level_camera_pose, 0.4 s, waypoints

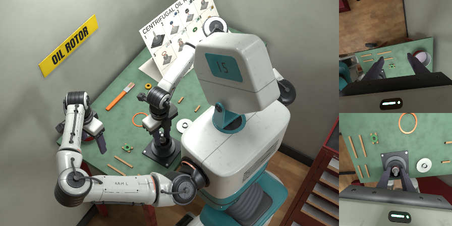R -79 1335 805, 0 100 0, 76 0 66, 36. L -325 1270 749, 0 100 0, -80 1 61, 86. Base. Camera 2276, -3 82 57, 100 4 0
R480834451500600500576500566036 L419817437500600500420501561086 B500500500

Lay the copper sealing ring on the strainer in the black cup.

R480832451 L420818438500600500421500562086
